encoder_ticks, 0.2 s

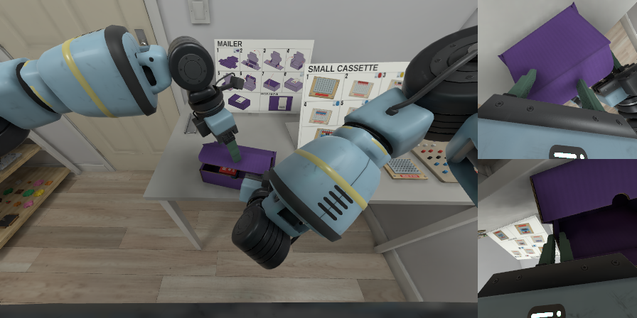R joints 139 5 -126 130 -141 110 147, 484 -86 102, 90 -25 -36, 27 96 3, 10. L joints 131 24 -90 95 102 -79 12, 521 27 155, 3 -26 -97, -86 -50 11, 80. Torso joints 331. Base. Camera 217 0 449, 67 0 -75, 0 -100 0
3632,2104,617,3525,446,3297,3719,10,3544,2323,1027,3131,3210,1152,2181,80,331,0,0,2048

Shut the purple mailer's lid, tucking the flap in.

3648,2084,623,3541,477,3308,3744,10,3545,2322,1027,3131,3210,1152,2181,80,330,0,0,2048
